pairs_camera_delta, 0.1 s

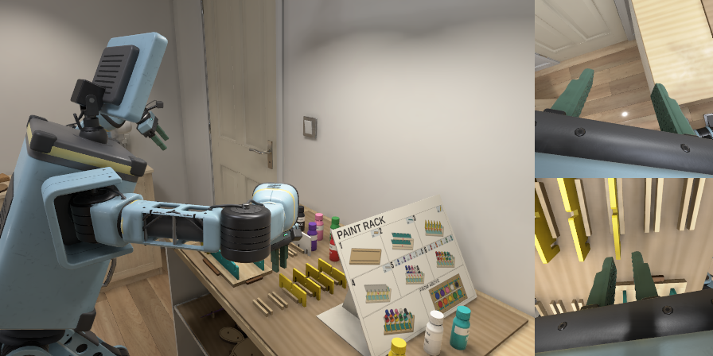R 35 252 1063, 1 95 30, -73 21 -65, 20. L -418 -146 1497, 49 68 55, 13 56 -82, 70. Base. Camera 651, -1 -95 -30

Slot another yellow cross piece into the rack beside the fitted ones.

R: position x=+21 y=+9 z=-20 rotation rx=+0.1 ry=+7.1 rz=+2.3 | L: position x=+0 y=+0 z=+0 | base forward=+0 left=+0 turn_left=+0.0
